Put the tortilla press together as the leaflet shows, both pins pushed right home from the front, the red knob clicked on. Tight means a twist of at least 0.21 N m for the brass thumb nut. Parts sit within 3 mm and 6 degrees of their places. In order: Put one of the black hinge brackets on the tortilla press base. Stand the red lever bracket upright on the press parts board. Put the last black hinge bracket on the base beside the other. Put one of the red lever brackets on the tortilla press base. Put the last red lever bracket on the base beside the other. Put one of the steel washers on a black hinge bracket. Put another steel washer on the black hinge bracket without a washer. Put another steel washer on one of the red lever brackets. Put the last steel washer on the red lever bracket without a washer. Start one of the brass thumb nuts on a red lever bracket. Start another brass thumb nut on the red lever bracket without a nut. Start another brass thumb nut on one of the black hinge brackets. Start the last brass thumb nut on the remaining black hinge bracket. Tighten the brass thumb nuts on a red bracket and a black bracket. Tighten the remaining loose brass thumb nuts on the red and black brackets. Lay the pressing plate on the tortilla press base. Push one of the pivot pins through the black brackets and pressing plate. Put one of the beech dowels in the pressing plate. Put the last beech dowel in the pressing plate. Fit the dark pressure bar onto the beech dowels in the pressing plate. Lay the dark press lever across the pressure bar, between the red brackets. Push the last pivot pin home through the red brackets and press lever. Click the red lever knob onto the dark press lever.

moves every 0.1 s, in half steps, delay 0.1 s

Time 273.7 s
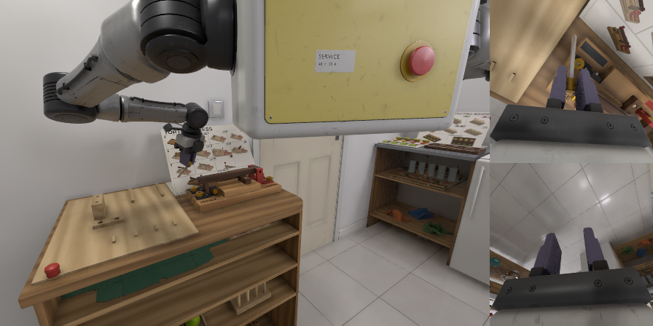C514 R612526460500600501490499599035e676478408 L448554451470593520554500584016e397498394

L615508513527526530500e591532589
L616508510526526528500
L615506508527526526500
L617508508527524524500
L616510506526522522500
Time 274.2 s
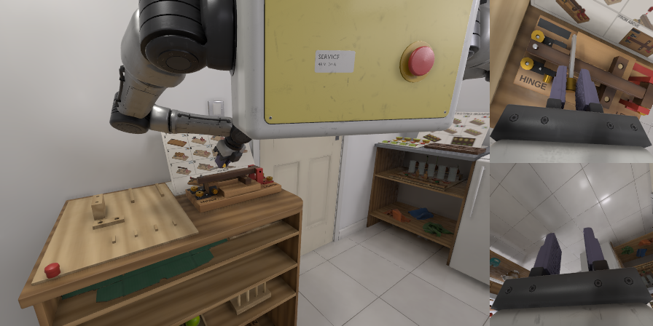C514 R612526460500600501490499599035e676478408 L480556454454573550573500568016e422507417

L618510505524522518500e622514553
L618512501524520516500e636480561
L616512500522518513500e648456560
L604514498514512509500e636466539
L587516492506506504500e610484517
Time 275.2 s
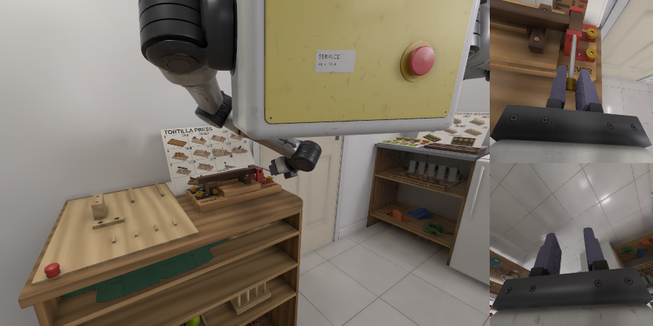C514 R612527460500600501490499599035e676478408 L527563453455547576586500550016e476505436

hold
L500504500
L498518501
L496532501500502500500
L493526509
L490512517
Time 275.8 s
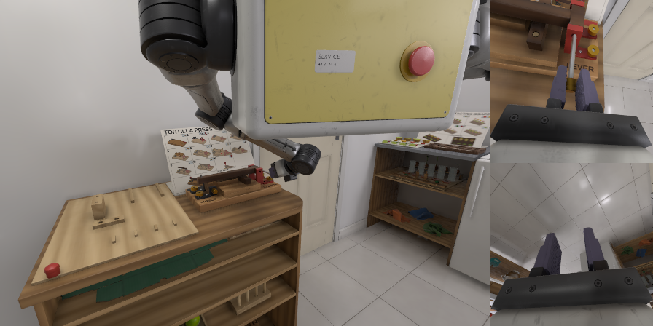C514 R612526460500600501490499599035e676478408 L526566453456547577587500550016e476507435

L487504522
L487500522
L487500522
L485500527
L480500536
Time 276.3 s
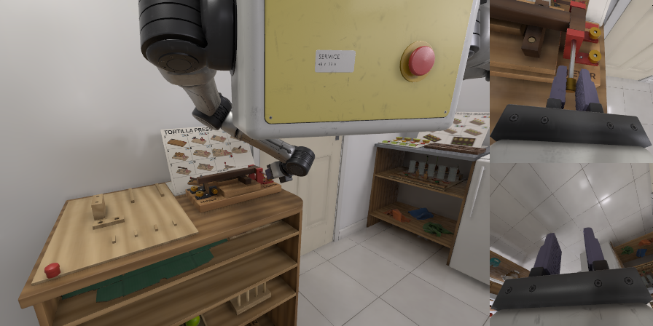C514 R612526460500600501490499599035e676478408 L523568459456547577587500550016e474506436

L477500539
L478500537
L481500533
L483500528
L486500525
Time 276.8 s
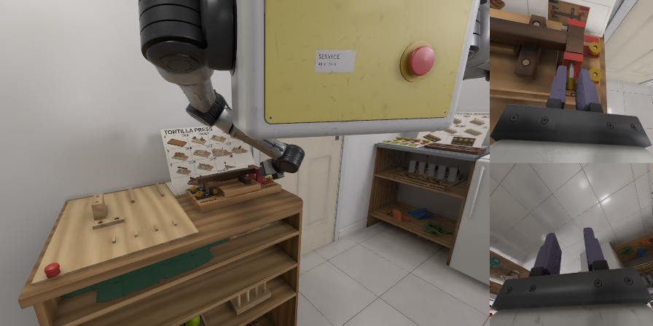C514 R612526460500600501490499599035e676478408 L518568468456547577587500550016e469503436

L489500521
L490500517
L494500511
hold
hold
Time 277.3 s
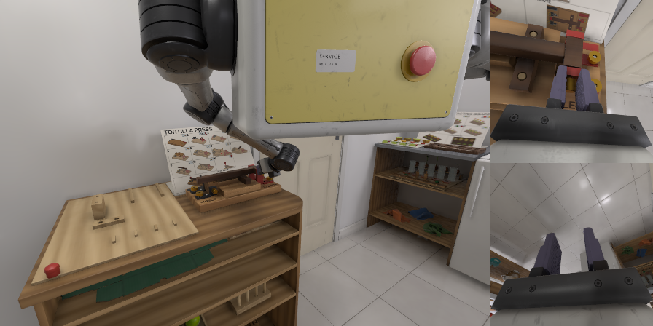C514 R612527459500600501490499599035e676478407 L515568473456547577587500550016e467502437

L494500507500500500510
L494500507500500500506
hold
hold
hold
hold
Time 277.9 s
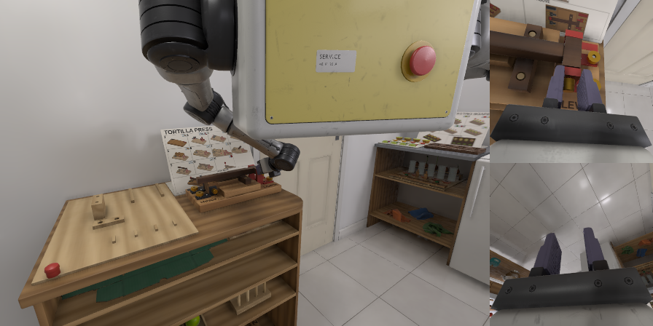C514 R613526459500600501490499599035e676478407 L516568473456547577587500549022e467502437

L495498504
L500486494
L505474481
L501470474
L488474475e484478504
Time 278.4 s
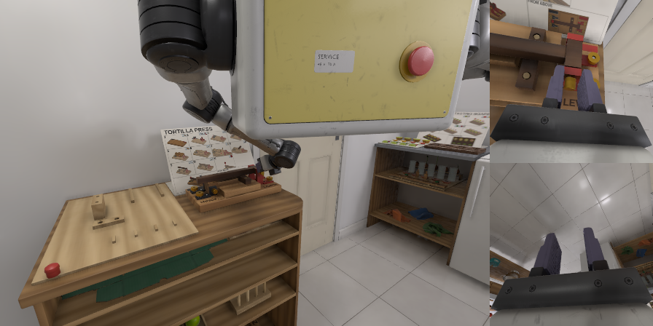C514 R612526460500600501490499599035e676478408 L516565471456547577587500550022e467500437

L457480467497500497500
L430488454492498497519
L412500440487498494500
L405508432484500491500
L402512431483500490500
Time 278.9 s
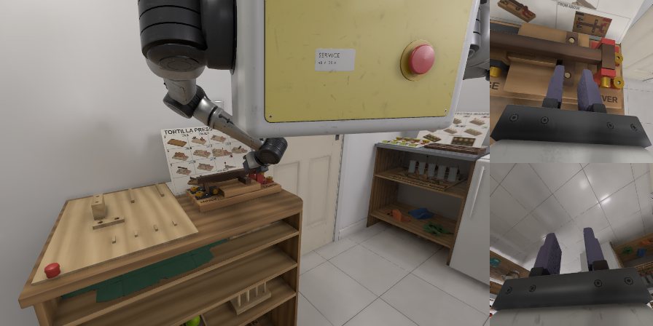C514 R612526460500600501490499599035e676477407 L500561458458554573587500550026e452496436

L402514431481500490500e397484463
L404516430479498489500e400478458
L405518428476498488500e394484443
L404520426476500488500e374510408
L407520427476500488500e361532372
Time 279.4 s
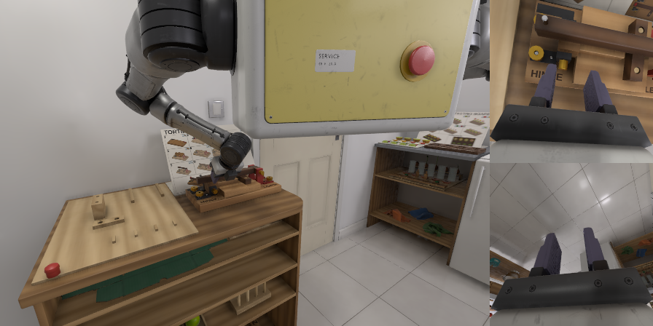C514 R612526460500600501490499599035e676478407 L477565440464569562586500550041e424492424

L406522425475498486500e369524354
L408520424475498486500e388500353
L408518424475500486500e407486345
L410520424475500486500e423472348
L410520419475500486500e440464347
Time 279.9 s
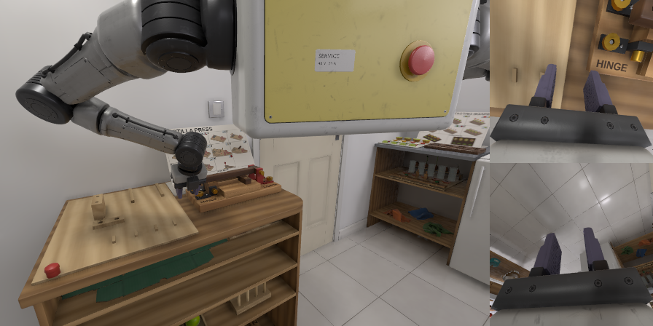C514 R612526460500600501490499599035e676478407 L452570420474586544586500551041e392494385

L411518421477500485500e457456353
L410518419477498485500e471450361
L413516420478498487500
L414516418478500487500
L415516415478500487500
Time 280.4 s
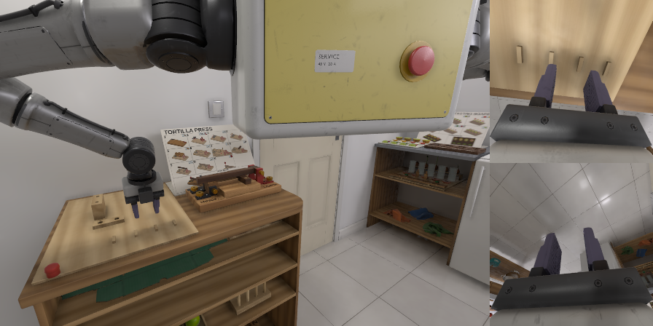C514 R612526460500600501490499599035e676478407 L426575395487597522586500551041e382483346

L417514414479500489500
L417512414481500490500
L418512412481500490500
L422510410484500491500
L431506418489500494500
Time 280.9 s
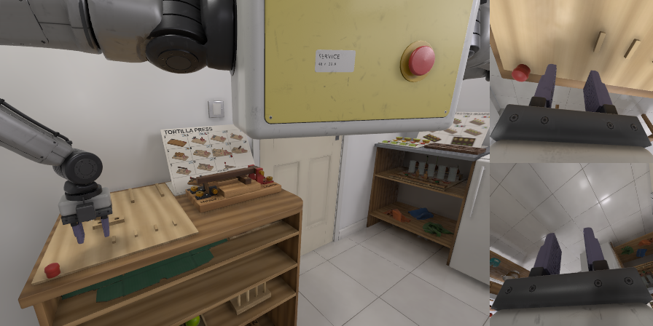C514 R612526460500600501490499599035e676478407 L404579371498600504586500551041e386473320

L444504428e517476457
L460502447
L475502465
L487500484
L496500495498500501500
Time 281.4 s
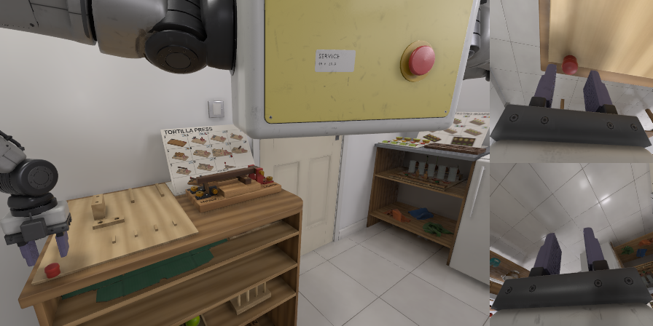C514 R612526460500600501490499599035e676478408 L392580356500600501586500551041e390466310

hold
L501500502
L501502502
L501516502
L501532502
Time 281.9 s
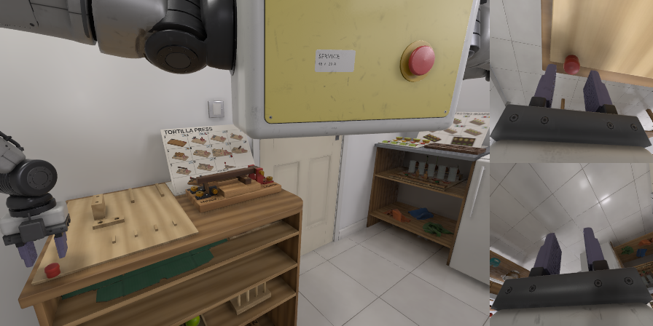C514 R612526460500600501490499599035e676478408 L392580356500600500586500552041e390466310

L503536501
L502532499e487510533
L499526498
L500520500
L500512500
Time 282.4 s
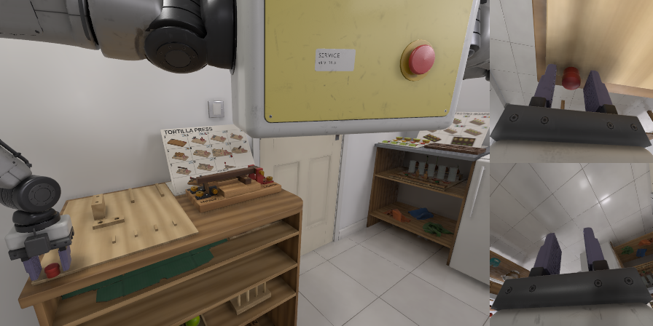C514 R612526460500600501490499599035e676477408 L392589356500600500586500551041e386470318

hold
hold
L500498500500500500460
L500500500500500500460
L500500500500500500460
hold
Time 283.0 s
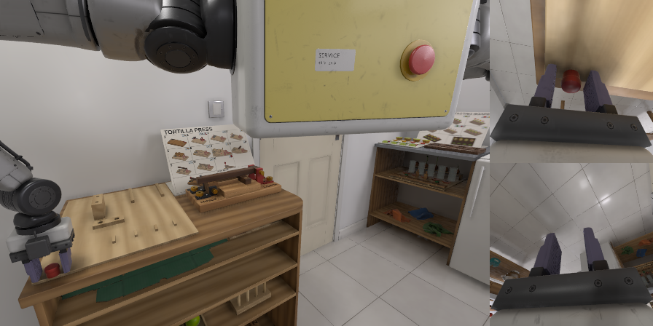C514 R612526460500600501490499599035e676477408 L392590356500600500586500551041e386471319

L500500500500500500464
hold
hold
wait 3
L503480503
L507460508
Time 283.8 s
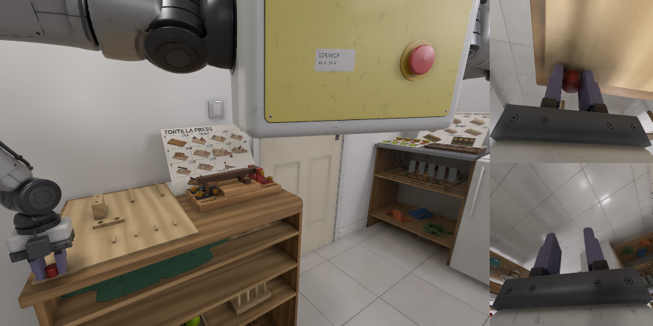C514 R612526460500600501490499599035e676477408 L392590356500600500586500551025e386471319

L520452529
L536456553
L552458578
L564462591
L568466596
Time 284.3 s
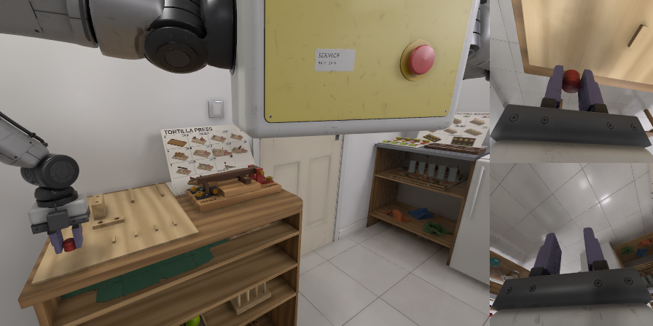C514 R612526460500600501490499599035e676477408 L400578367500600500586500552025e387468317

L569470598
L569474600
L569476600
L570476597500502500500
L570478597
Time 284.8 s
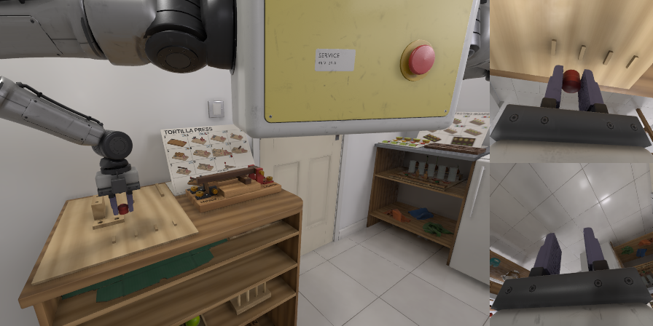C514 R612526460500600501490499599035e676477408 L416571391500600500586500551025e382478336

L569480600e507530616
L569482600e513520620
L569482600502502499500e522520616
L569484600e529518613
L571488599
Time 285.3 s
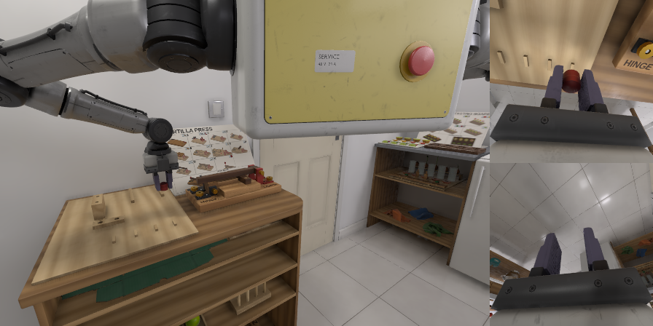C514 R612527460500600501490499599035e676478408 L435565418500600500586500551025e384485367

L569490598
L564490591
L557492579
L542496557
L525500537
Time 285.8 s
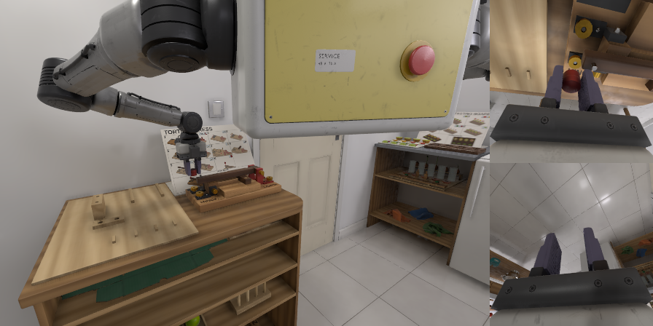C514 R612526460500600501490499599035e676478408 L454561446500600500587500550025e396489394

L511500517
hold
L500500500
hold
L500502500
L499506498
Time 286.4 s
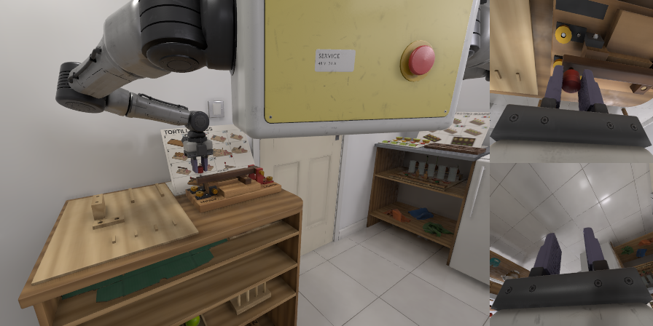C514 R612526460500600501490499599035e676478408 L457561451500600500587500550025e399490399

L499512498
L500512500
L500510500
hold
hold
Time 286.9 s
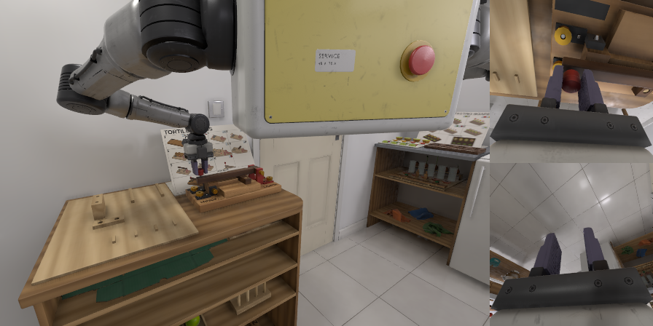C514 R612526460500600501490499599035e676478408 L457563451500600500587500550025e399491399

hold
L500506500
L500514500
L500516500
L500514500
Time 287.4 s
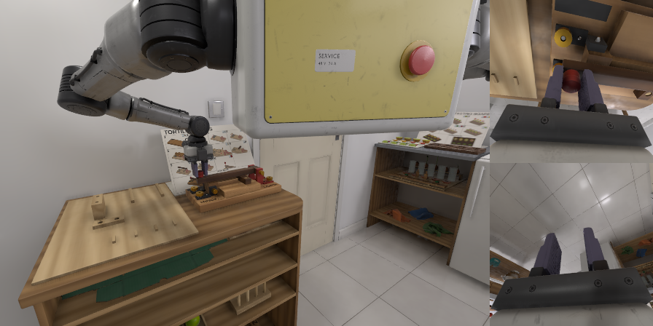C514 R612526460500600501490499599035e676478408 L457566451500600500587500550025e399492399

hold
L500510500
L500504500
L500498500
L500494500
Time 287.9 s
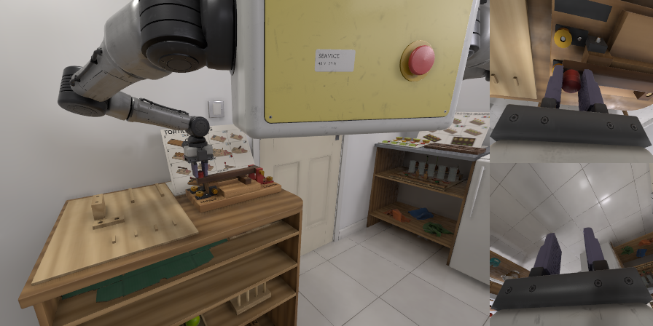C514 R612527460500600501490499599035e676478407 L457566451500600500587500550025e400492400

L500492500499500498500
L501492502
hold
hold
hold
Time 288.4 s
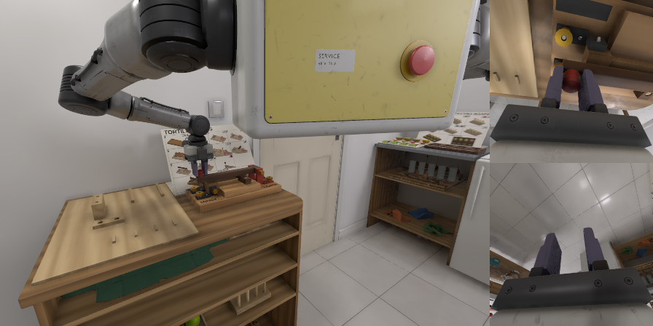C514 R612526460500600501490499599035e676478408 L457565451499600499587501550025e400492400

L500502500
L500506500
hold
hold
hold
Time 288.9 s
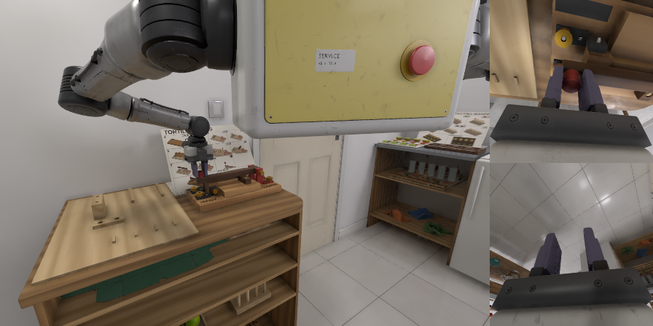C514 R612526460500600501490499599035e676478408 L457566451500600499587501550025e400492400

L502500499500500500510
L502500499500500500509
hold
hold
hold
hold
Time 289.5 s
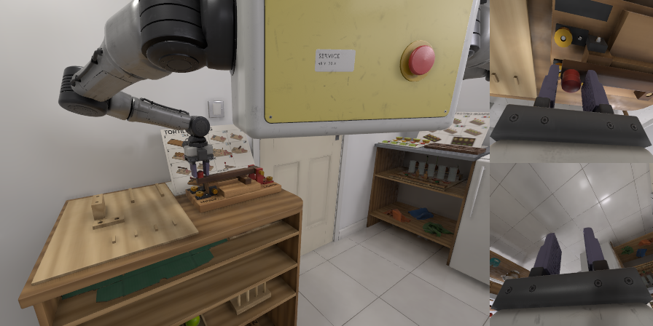C514 R612526460500600501490499599035e676478408 L457566451500600500587501550034e400492400

L500486500502498499500
L500462500500496500500
L504444500500476500500
L513442499500440500500e496478501
L517450495500414500500e500482504
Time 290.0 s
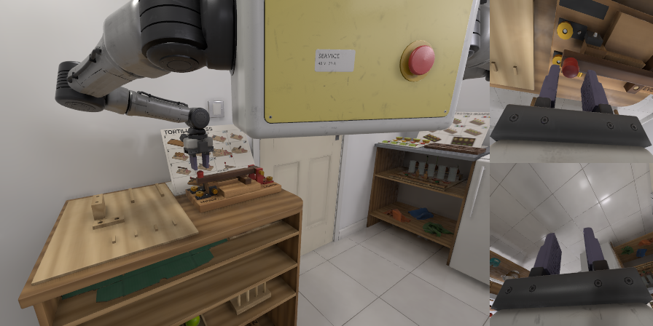C514 R612526460500600501490499599035e676478408 L458557451500600500579500562034e399490399

L519458495500406500500e502490506
L521462494500404500516e502494506
L523464493500404500500e506496509
L527466492500404500500e506498509
L531466490500404500500e510496513
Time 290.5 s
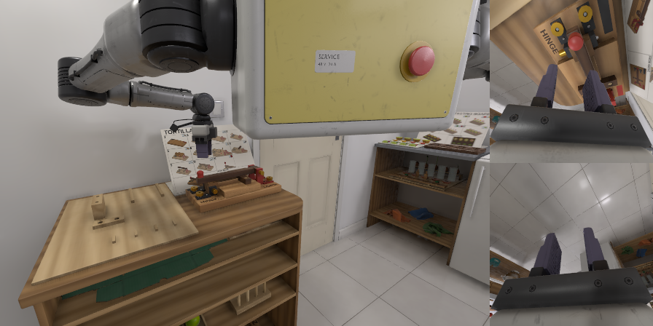C514 R612526460500600501490499599035e676478408 L464546449500600500501500600044e399487400

L531472490500420500500
L531478492500446500500
L523488493500472500500
L510494498500490500500
L502498499
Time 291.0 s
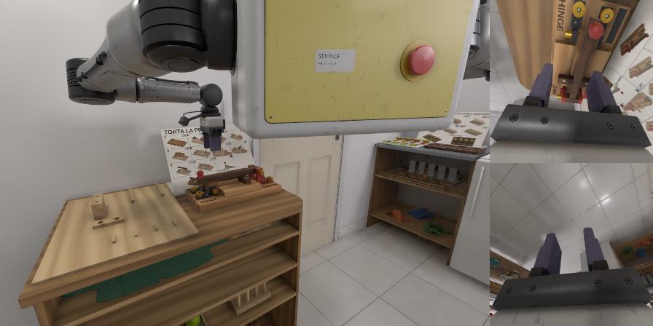C514 R612526460500600501490499599035e676478408 L471540447500600500450500587050e402486404

L500500500
hold
L516504507500500500460
L543508515500500500460
L572518525500500500460
L593532534
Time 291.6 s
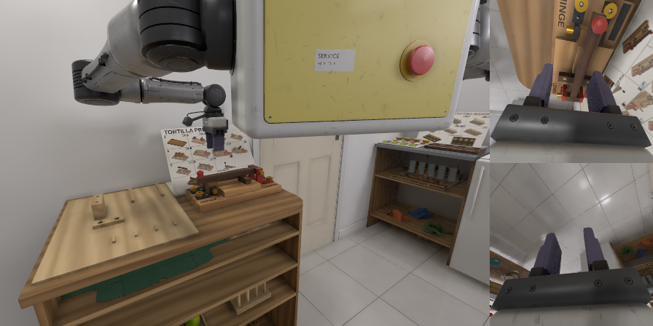C514 R612527460500600501490499599035e676478408 L475541449500600500450500587049e405487408

L603546537500500500460e587530569
L605554536e591530563
L602560535
L597564535
L588562532
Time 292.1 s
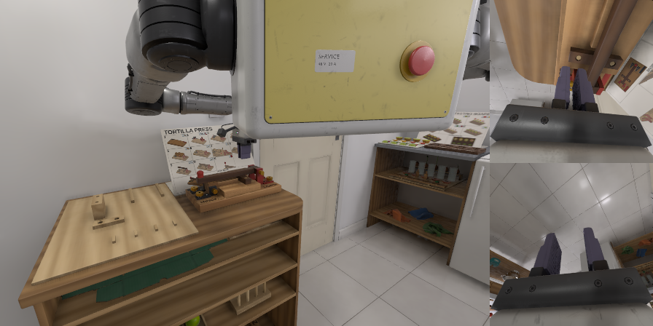C514 R612527460500600501490499599035e676478408 L502553459499600500450500587004e428496425

L575554526
L553542520
L530536512
L513532506
L503534501
